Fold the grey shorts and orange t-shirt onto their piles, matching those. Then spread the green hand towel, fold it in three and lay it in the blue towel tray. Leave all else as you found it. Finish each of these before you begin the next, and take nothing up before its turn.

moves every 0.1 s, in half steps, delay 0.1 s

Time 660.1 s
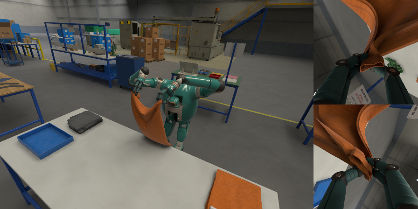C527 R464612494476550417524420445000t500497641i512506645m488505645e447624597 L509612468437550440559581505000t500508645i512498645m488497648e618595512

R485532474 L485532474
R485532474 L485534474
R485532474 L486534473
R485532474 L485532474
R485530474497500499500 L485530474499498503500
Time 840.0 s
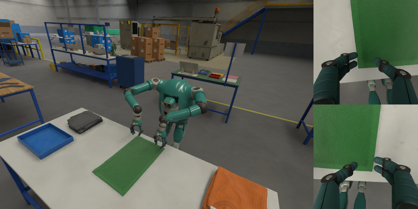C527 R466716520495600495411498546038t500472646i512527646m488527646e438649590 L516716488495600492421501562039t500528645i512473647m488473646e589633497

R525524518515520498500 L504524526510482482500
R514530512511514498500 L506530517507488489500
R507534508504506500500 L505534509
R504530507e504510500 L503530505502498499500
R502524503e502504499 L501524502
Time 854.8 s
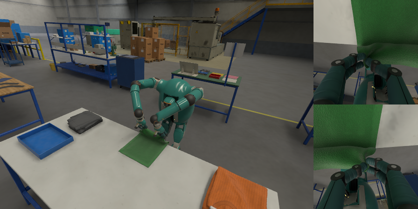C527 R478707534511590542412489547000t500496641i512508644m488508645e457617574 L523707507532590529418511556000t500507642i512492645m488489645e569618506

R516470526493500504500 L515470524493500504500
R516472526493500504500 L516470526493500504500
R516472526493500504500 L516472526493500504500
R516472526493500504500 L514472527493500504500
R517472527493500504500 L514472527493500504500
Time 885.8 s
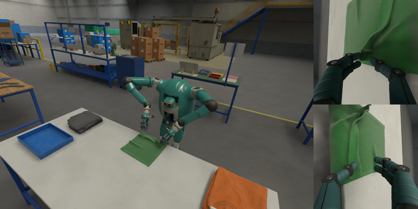C527 R481712532495566425464429439038t500473646i512527647m488527647e434621597 L524720496436566461536571561017t500517646i512484647m488483647e608628497

Lt500495500i500506500m500505500
L501500502t500495500i500505500m500505500
Lt500495500i500505500m500505500
Lt500495500i500506500m500505500
Lt500495500i500506500m500505500
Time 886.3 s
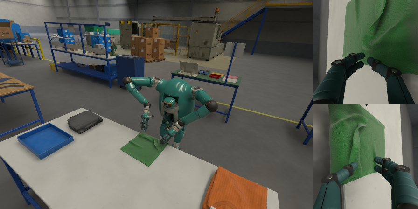C527 R481712532495566425464429439038t500473646i512527647m488527647e434621597 L524720497436566461536571561003t500510646i512491647m488490647e608628497

Lt500495500m500505500
Lt500496499i500504499m500503499
Lt500487493i500511495m500510495
Lt500478486i500519490m500518490
Lt500476485i500520489m500520490
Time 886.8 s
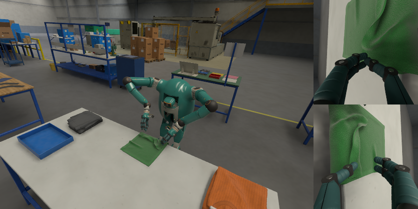C527 R481712532495566425464429439038t500473646i512527647m488527647e434621597 L524721497436566461536571561000t500503643i512498646m488497645e608628497

Lt500483491i500514493m500513494
Lt500491495i500508496m500507497
Lt500498499i500503499m500502500
Lt500502500i500499500m500498501
Lt500502500m500498501
R498500501
R493498500501504497500 L498498501499502498500t500502500i500498500m500498500
R487496501504510495500 L497494502501504497500t500506501i500494501m500495501e491484501
R477494500506516494500 L496488505501504497500t500510501i500490501m500491501
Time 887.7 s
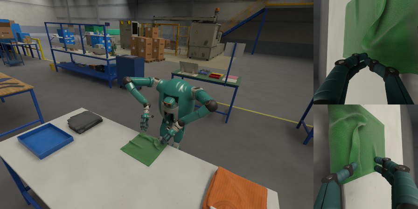C527 R480711532494567426460431440038t500473646i512527647m488527647e434620598 L524720497436567462538571560000t500506644i512495646m488495646e607627497

R471492502506520491500e499480510 L494486506501506497500t500508501i500492501m500493501
R467490499507524489500 L491484505501508497500t500509501i500491500m500491500
R464490498507526489500e494486518 L490482506502508496500t500505501i500495500m500495500
R462492500510526489500e494488518 L491484508502508496500t500507500i500493500m500493500
R462490500510526489500 L489484509501508497500t500504500
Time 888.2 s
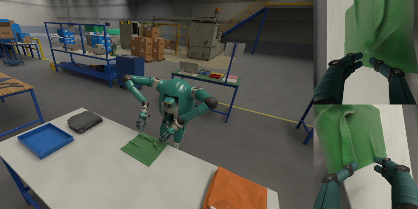C527 R470709532485573434442439446038t500473646i512527647m488527647e433616601 L521716499436569467544569558017t500518645i512484647m488484647e605621498

R464490498509526488500 L489486509501508497500t500506500i500493500m500493500
R466492497509526488500 L487490510502510496500t500503500i500496500m500496500
R466492495510528489500 L486494508501510495500t500506500i500493500m500493500
R468494494510528489500 L486496508501508495500t500503500i500496500m500496500
R468494494509526488500e507480500 L483498510501506497500t500507500i500493500m500493500
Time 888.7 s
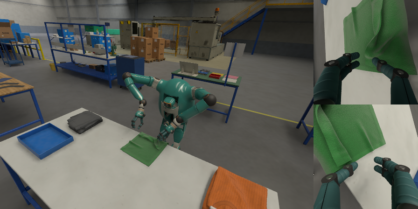C527 R461707532478581445423451459038t500473646i512527647m488527647e433612604 L518713501436572473551566555033t500525645i512476647m488476647e602616499

R468494494507526489500e507478500 L482498513502506499500t500504500i500497500m500497500
R468494494510526489500 L481498514501508497500t500506500i500494500m500494500
R470496493510526489500 L479500515501508497500i500497500m500497500
R470496493510526489500 L477500516501506497500t500506500i500494500m500494500
R471496492510526489500 L475498517501506497500t500503500i500497500m500496500e466488506
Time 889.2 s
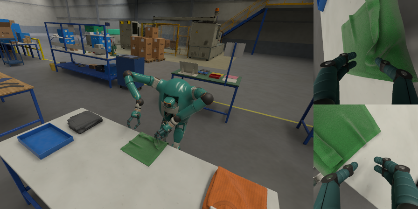C527 R452706530475587458410463476038t500473646i512527647m488527647e435608603 L513713505436574477556565552046t500532645i512469647m488470647e596615500

R472494489507526489500 L475498517501506497500t500506500i500494500m500494500e463486508
R472496489507526489500 L477500516501506497500t500503500i500496500m500496500
R470496490510528489500 L479498515501506497500t500506500i500493500m500494500
R473496491510528489500 L478498513502506499500t500503500i500496500m500496500
R473498491509526488500 L481500511502508499500t500506500i500494500m500494500
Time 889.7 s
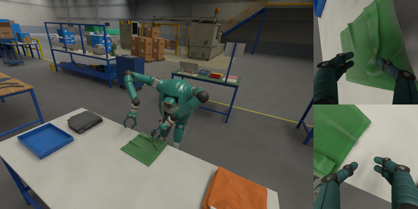C527 R445705528476593472403474497038t500473646i512527647m488527647e436607601 L506713509437575481560563549060t500539645i512462647m488462647e588612501

R473498491509526488500 L486500511502508496500t500504500i500497500m500496500
R475498490508526490500 L488500507t500504500i500496500m500496500
R475498490508526490500e507508484 L488502507
R476502491509526488500e506510482 L490504506500502500500t500502500
R475500490509526488500 L490504503
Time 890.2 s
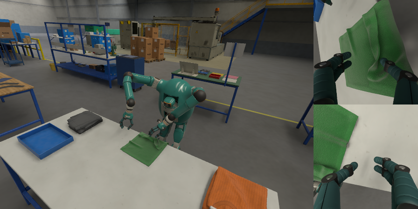C527 R438704525481597485403484520038t500473646i512527647m488527647e437610598 L503713512437576485563561547069t500543645i512458647m488458647e584611503

R476502491510526489500 L490510503
R477496488508528490500 L490508503
R478500490507526489500 L494512501
R479500489509526488500 L496512500
R480500491508524490500 L496512500
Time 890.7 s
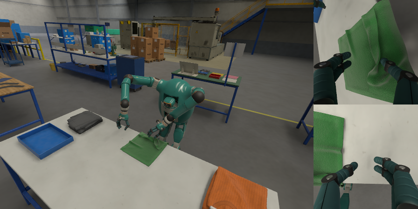C527 R432705523490599497410492542038t500473646i512527647m488527647e438616593 L501716512437576485563561547070t500544645i512458647m488458647e581614502

R483500492506522491500 L496510500
R487500494505516492500 L497508499
R492500495504512495500 L497506499
R496500498 L497504499
L495502496
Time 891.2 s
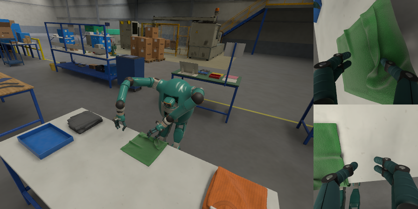C527 R429705522496600503416495554038t500473646i512527647m488527647e439620590 L500718512437576485563561547070t500544645i512458647m488458647e580616502

L492502495
L488504496
L485504495
L485504495
L486502497
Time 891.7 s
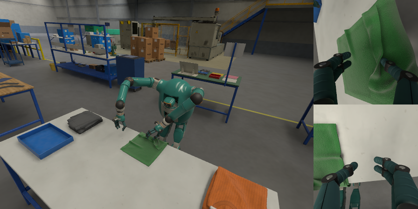C527 R429705522496600503416495554038t500473646i512527647m488527647e439620590 L497719511437576485563561547070t500544645i512458647m488458647e578617502

L486502497
L486500499e482496509
L484500500
L482498501
L484502505
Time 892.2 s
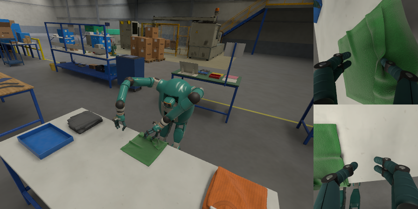C527 R429705522496600503416495554038t500473646i512527647m488527647e439620590 L493719511437576485563561547070t500544645i512458647m488458647e574617504

L483500503
L483500503
R500500500 L485500507
L485500507
L489500505
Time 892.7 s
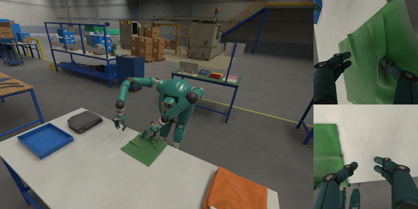C527 R429705522496600503416495554038t500473646i512527647m488527647e439620590 L488719512437576485563561547070t500544645i512458647m488458647e570617506

L493500504
hold
hold
hold
hold
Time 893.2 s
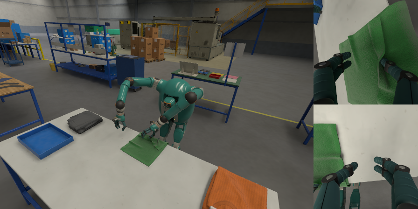C527 R429705522496600503416495554038t500473646i512527647m488527647e439620590 L487719512437576485563561547070t500544645i512458647m488458647e569617506

hold
hold
hold
hold
hold
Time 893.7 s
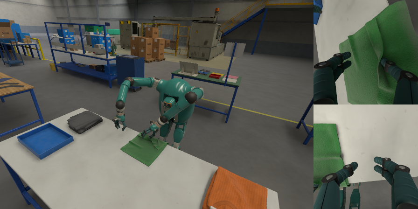C527 R429705522496600503416495554038t500473646i512527647m488527647e439620590 L487719512437576485563561547070t500544645i512458647m488458647e569617506

hold
hold
hold
hold
hold
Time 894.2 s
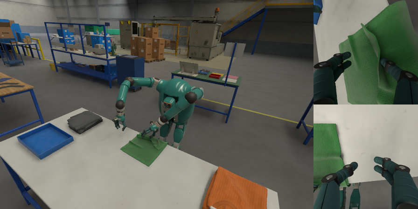C527 R429705522496600503416495554038t500473646i512527647m488527647e439620590 L487719512437576485563561547070t500544645i512458647m488458647e569617506

hold
hold
hold
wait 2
L496500500
L493500500
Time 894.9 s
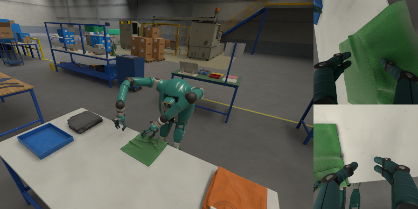C527 R429705522496600503416495554038t500473646i512527647m488527647e439620590 L487719512437576485563561547070t500544645i512458647m488458647e569617506

L488498500
L486498499
L483498499
L481498500500498500500
L481498500
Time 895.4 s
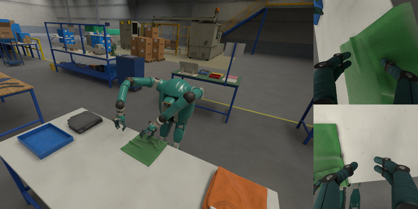C527 R429705522496600503416495554038t500473646i512527647m488527647e439620590 L483719512437576485563561547070t500544645i512458647m488458647e566617508

L482498501501500502500
L482500504
L482500504
L483500506
L483500506
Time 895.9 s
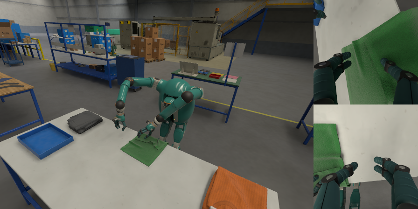C527 R429705522496600503416495554038t500473646i512527647m488527647e439620590 L478719513437576485563562548070t500544645i512458647m488458647e562618510

L483500506
L483500506e479494515
L481500507e477494516
L482500509e482498513
L482498509e486500511
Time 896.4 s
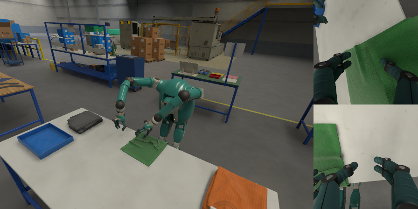C527 R429705522496600503416495554038t500473646i512527647m488527647e439620590 L473719515437576485563562548070t500544645i512458647m488458647e557617513

L483498506
L484502508
L483500506
L480498505
L479500508
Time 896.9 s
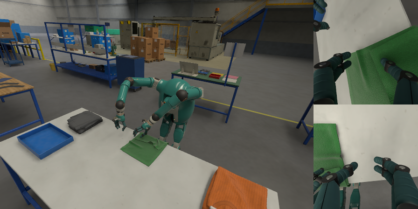C527 R429705522496600503416495554038t500473646i512527647m488527647e439620590 L468718517437576485563562548070t500544645i512458647m488458647e553617517

L479500508
L482500509
L480498505
L480498505
L483498503
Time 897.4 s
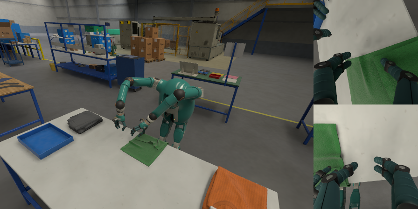C527 R429705522496600503416495554038t500473646i512527647m488527647e439620590 L463718518437576485563562548070t500544645i512458647m488458647e548618521

L486498504
L487496498
L490494495
L490492495
L490488495
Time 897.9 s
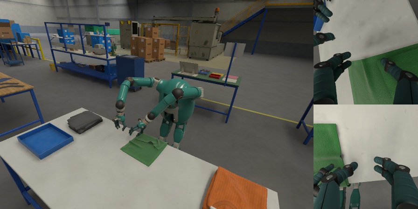C527 R429705522496600503416495554038t500473646i512527647m488527647e439620590 L459717518437576485563562548070t500544645i512458647m488458647e546617523

L491486494
L492486491
L495490491
L497492495
L499496498
